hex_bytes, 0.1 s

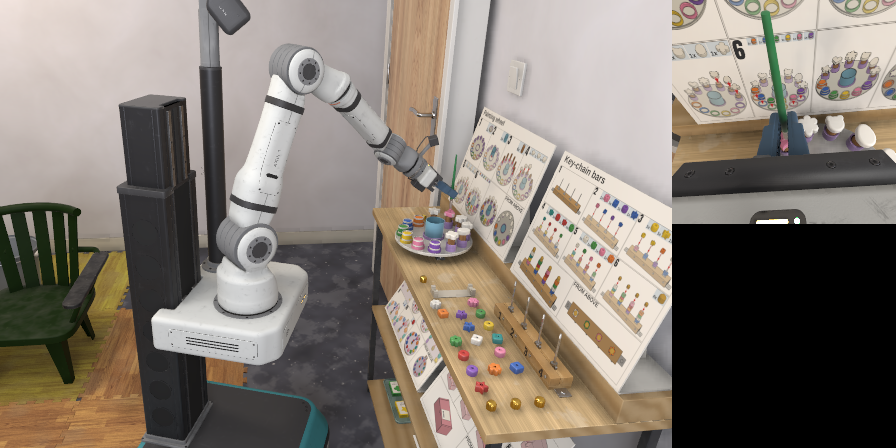R 336 515 1392, 82 57 10, 12 0 -99, 8. Base. Camera 655, 1 41 91, 100 -2 0

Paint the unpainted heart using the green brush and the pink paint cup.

81C7DA828800800800FFF800800800
